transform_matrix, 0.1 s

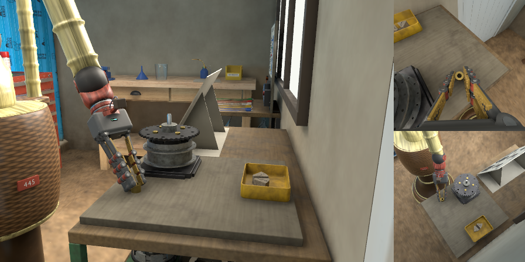R 497 86 47, 60 -14 -79, -22 -97 0, 22. Base. Camera 1004 -463 353, -50 83 -25, 85 52 0
matrix: 0.768 -0.223 0.600 0.497 -0.176 -0.975 -0.137 0.086 0.616 0.000 -0.788 0.047; gripper: 0.022
base: 0.000 0.000 0.000

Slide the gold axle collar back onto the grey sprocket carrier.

matrix: 0.768 -0.223 0.601 0.498 -0.177 -0.975 -0.135 0.086 0.616 -0.003 -0.788 0.052; gripper: 0.009
